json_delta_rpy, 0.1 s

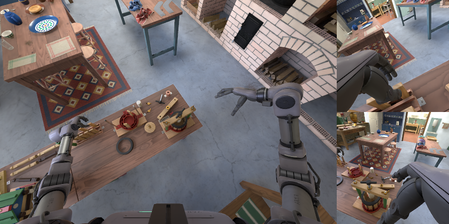R 461 -291 459, -26 42 -87, 86 52 0, 96, tips 15 -12 123, 26 105 124, 5 106 125, -16 106 122, -40 102 103. L 451 630 142, 12 -18 -98, -87 -49 -1, 29, tips 15 -24 125, 22 -69 125, 5 -69 125, -11 -40 66, -27 -37 59. Base. Head 0 69. Camera 216 0 981, 36 0 -93, 0 -100 0

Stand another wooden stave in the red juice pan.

{"left": {"position": {"x": 0.4, "y": 0.6, "z": -2.0}, "rotation": {"roll": 0.0, "pitch": 0.2, "yaw": 0.0}, "grip": 0.25, "thumb": {"thumb_x": 0.0, "thumb_y": -2.9, "thumb_z": 0.0}, "index": {"index_x": -0.1, "index_y": 2.0, "index_z": 0.0}, "middle": {"middle_x": 0.0, "middle_y": 3.3, "middle_z": 0.0}}}
